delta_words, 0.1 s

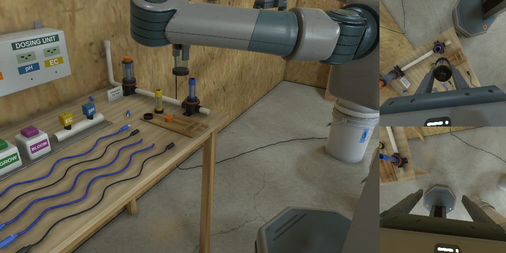R 293 257 1163, 0 100 0, 78 0 63, 128. L -27 277 1016, -1 100 -1, 56 0 -83, 48. Base. Camera 1294, 1 48 88, 100 -1 0

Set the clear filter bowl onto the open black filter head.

R right 0 tipaway 0 L right 38 down 11 away 40 ccw 6 tipright 1 close 10 B500500500
